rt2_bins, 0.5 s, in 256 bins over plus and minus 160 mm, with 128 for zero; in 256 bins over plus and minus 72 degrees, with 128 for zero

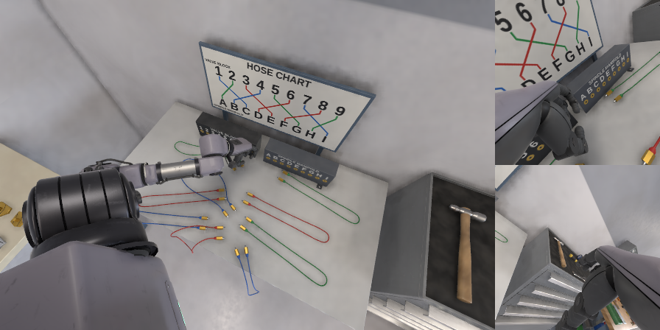R 406 -311 295, 48 -16 -86, 87 20 44, 96, tips 15 -12 123, 26 105 124, 5 106 125, -16 106 122, -40 102 103. L 389 431 137, 11 -14 -98, -96 -27 -7, 13, tips 16 -27 108, 23 -65 109, 5 -43 74, -11 -40 66, -27 -38 59. Base. Head 62 62. Camera 190 57 896, 22 41 -88, 88 -47 0

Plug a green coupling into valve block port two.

0 128 128 128 128 128 128 0 128 128 128 128 128 128 128 128 128 128 128 128 128 128 128 96 181 71 131 135 114 221 128 128 128 128 128 128 128 128 128 128 128 128 128 128 128 128 128 128 128 128
